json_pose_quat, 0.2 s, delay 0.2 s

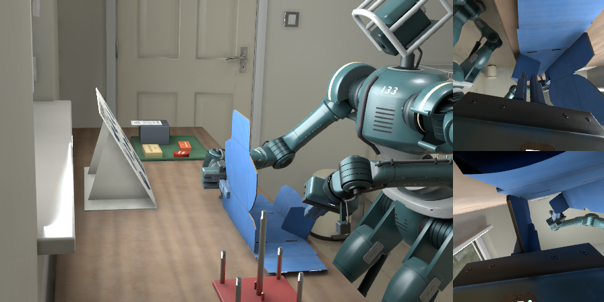R 535 -6 865, 14 98 -14, -99 14 -1, 2. L 442 270 900, 0 -76 -65, 92 -25 30, 8. Base. Camera 1116 1450 1376, -35 -90 -25, -94 35 4
{"right": {"position": [0.535, -0.006, 0.865], "rotation": [0.497, -0.499, 0.567, 0.427], "gripper": 0.002}, "left": {"position": [0.442, 0.270, 0.900], "rotation": [0.348, 0.757, 0.503, -0.229], "gripper": 0.008}, "base": [0.000, 0.000, 0.000]}

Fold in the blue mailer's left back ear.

{"right": {"position": [0.536, -0.006, 0.854], "rotation": [0.493, -0.502, 0.569, 0.426], "gripper": 0.000}, "left": {"position": [0.516, 0.312, 0.889], "rotation": [0.388, 0.818, 0.399, -0.145], "gripper": 0.000}}
